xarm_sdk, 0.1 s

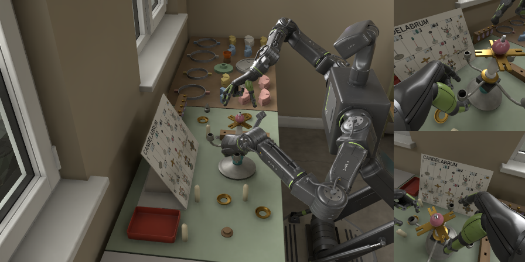R 449 -1 288, 0 49 -87, 100 1 1, 96, tips 15 -13 123, 24 104 125, 6 106 126, -10 40 66, -22 39 59. L 447 176 192, -17 -49 -85, -94 34 -1, 32, tips 15 -14 124, 15 -78 125, 6 -44 74, -10 -40 66, -21 -39 59. Base. Camera 418 1376 1106, 12 -81 -57, -99 -14 -2
right.set_servo_cartesian([449.0, -1.2, 287.6, 179.5, -29.3, 90.8])
right.set_gripper_position(850)
right.move_thumb(15.3, -12.6, 122.9)
right.move_index(23.9, 104.2, 124.9)
right.move_middle(6.0, 105.9, 125.7)
right.move_ring(-9.7, 40.2, 66.1)
right.move_little(-21.6, 39.4, 59.2)
left.set_servo_cartesian([447.3, 176.1, 191.6, -179.2, -31.4, -110.4])
left.set_gripper_position(280)
left.move_thumb(15.0, -14.4, 124.1)
left.move_index(15.0, -78.3, 125.4)
left.move_middle(6.5, -43.8, 73.7)
left.move_ring(-10.1, -40.3, 66.2)
left.move_little(-21.2, -39.2, 59.3)
base.move(0.0, 0.0, 0.0)

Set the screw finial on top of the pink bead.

right.set_servo_cartesian([451.7, -6.6, 285.1, 179.4, -28.8, 91.3])
right.move_thumb(15.3, -9.9, 124.0)
right.move_index(23.9, 101.9, 125.4)
right.move_middle(5.9, 103.0, 125.7)
right.move_ring(-9.8, 40.2, 65.4)
right.move_little(-21.5, 39.4, 59.2)
left.set_gripper_position(281)
left.move_thumb(15.1, -15.2, 124.1)
left.move_index(14.9, -78.4, 125.4)
left.move_middle(6.5, -43.9, 73.4)
left.move_ring(-10.2, -40.4, 65.7)
left.move_little(-21.4, -39.3, 58.7)
